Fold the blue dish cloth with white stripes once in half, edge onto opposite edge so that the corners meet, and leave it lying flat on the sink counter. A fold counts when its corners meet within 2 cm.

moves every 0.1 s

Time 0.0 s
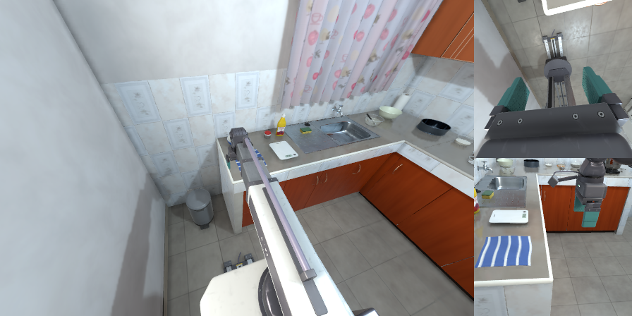C543 R498654403500600500596500527094e503606378

R500500500500500500460
R501500508502500501460
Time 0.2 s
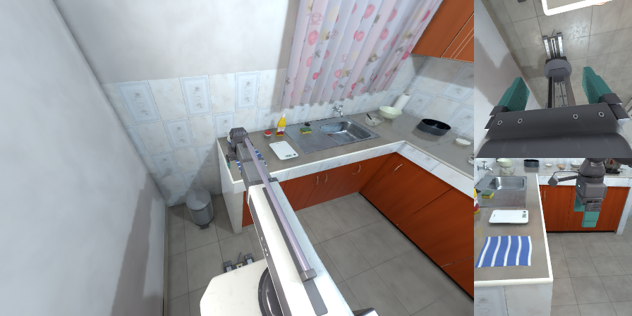C543 R498654403500600500596500527094e503606378

R502500519505500501460
R503499531508500502500
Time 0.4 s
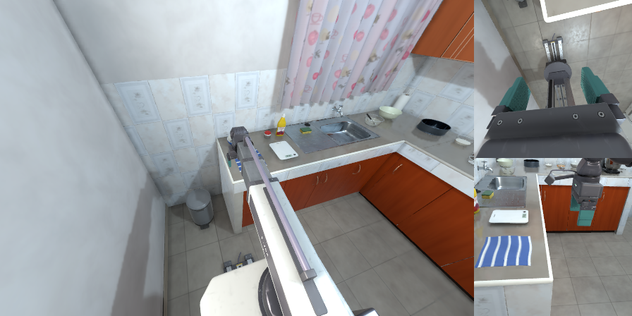C543 R498654408499600504596500527085e503606380

R503499539510501503460
R503498544511501504460
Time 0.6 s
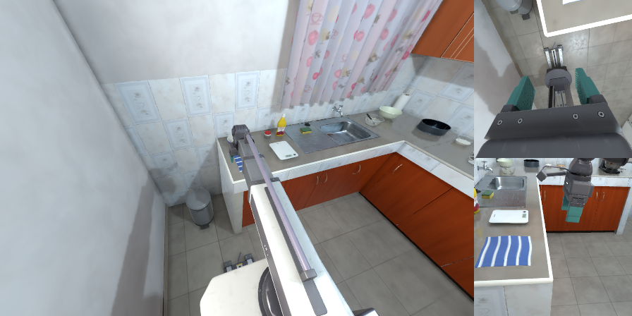C543 R499654416497599511596500527067e505606385

R504497548513500504464
R505495550513500504500
